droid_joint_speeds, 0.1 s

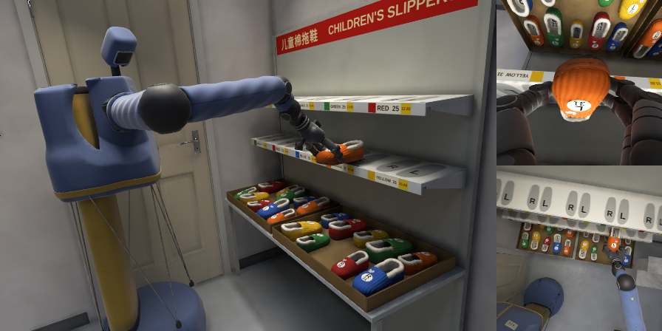R joints 105 80 -102 113 -53 -14 21, 807 -537 434, 66 9 -75, -13 99 0, 79, tips 0 -52 176, 15 50 178, -15 50 178. Torso joints 667. Base. Camera 171 -1548 729, 27 93 -26, 95 -31 -9

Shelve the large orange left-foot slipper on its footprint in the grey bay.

[-0.16, -0.40, 0.06, -0.48, 0.12, 0.06, -0.06, 0.58, 0.000, 0.000, 0.000, 0.000, 0.000, 0.000, 0.000, 0.000, 0.000, 0.000, 0.000, 0.000, 0.00]
